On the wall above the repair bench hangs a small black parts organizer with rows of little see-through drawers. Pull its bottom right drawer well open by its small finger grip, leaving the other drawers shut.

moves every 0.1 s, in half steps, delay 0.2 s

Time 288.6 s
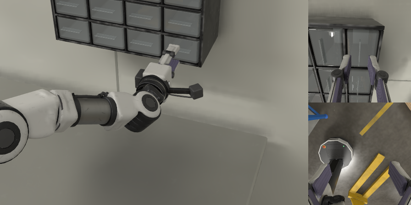C537 R556632246500600500543500410096e483606228 L507662507533500595500600500021e430637408

L502496514
L501498506
L500498502
L498498500
hold
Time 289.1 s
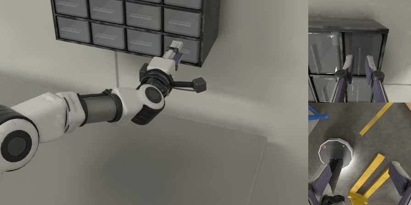C537 R555632246500600500543500410096e483606228 L508662511533500595500600500020e432641410

hold
L497498496500500500480
hold
hold
hold
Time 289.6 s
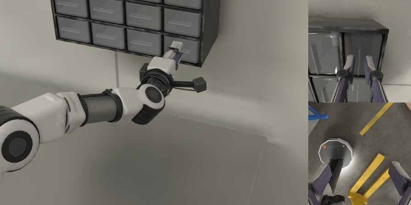C537 R555632246500600500543500410096e483606228 L508662511533500595500600500002e432642410

hold
L494500489
L490500475
L483500458
L478500443
L474500433
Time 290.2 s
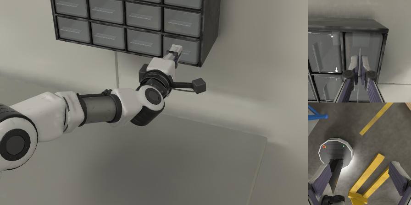C537 R556632246500600500543500410096e483606228 L507662507533499595500600501003e430637408

L474500431
L476500433
L477500439
L481500450
L485500462
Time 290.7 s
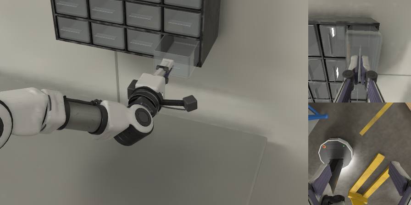C537 R555632245500600500543500410096e483606229 L501662491533499595500600501003e423625402

L492500479
hold
hold
L498500500500500500524
hold
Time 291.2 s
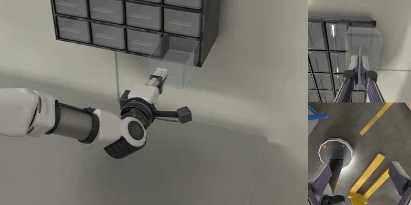C537 R555632245500600500543500410096e483606229 L499662485533500595500600500003e422622400

hold
hold
L495496495500500498510
L491496483
L488498466
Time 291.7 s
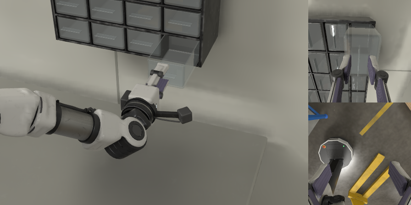C537 R555632245500600500543500410096e483606228 L499662485533500595500600500039e421622400

L481498448
L477498439
L477498437
L478498441
L482498452
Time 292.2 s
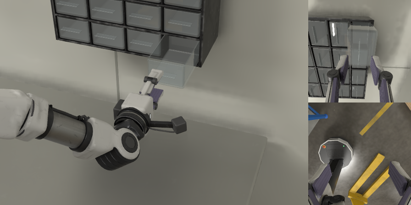C537 R555632245500600500543500410096e483606228 L495662472533500594501600500040e419615394

L487498470
L493498485
hold
hold
hold
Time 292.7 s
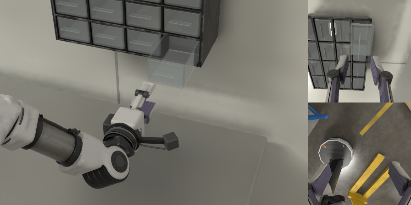C537 R555632245500600500543500410096e483606229 L492662465533500595501600500040e418612389

hold
hold
hold
hold
hold
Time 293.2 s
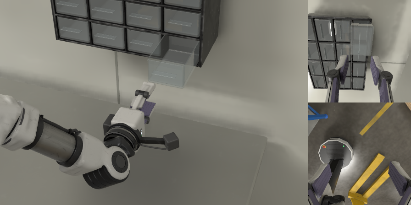C537 R555632245500600500543500410096e483606228 L492662465533500595501600500040e418612389

hold
hold
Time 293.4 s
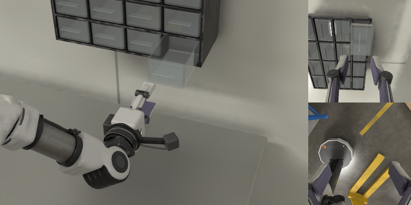C537 R555632245500600500543500410096e483606228 L492662465533500595501600500040e418612389

hold
hold
hold
hold
hold
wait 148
done
